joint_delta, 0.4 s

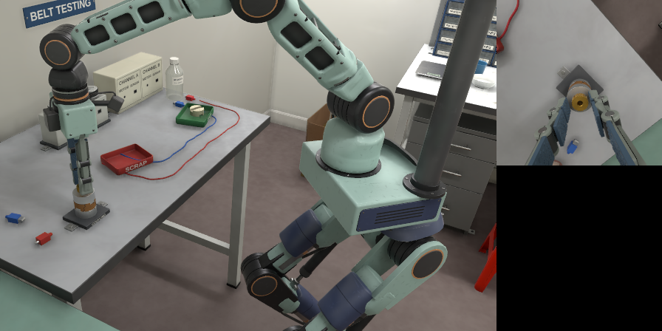R joints -10 43 -27 78 20 64 145, 611 -69 95, 1 0 -100, -26 96 0, 33. Torso joints 222. Base. Camera 576 816 659, -30 -80 -52, -95 31 6

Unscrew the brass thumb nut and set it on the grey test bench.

R468513445499543510728486 B500500500
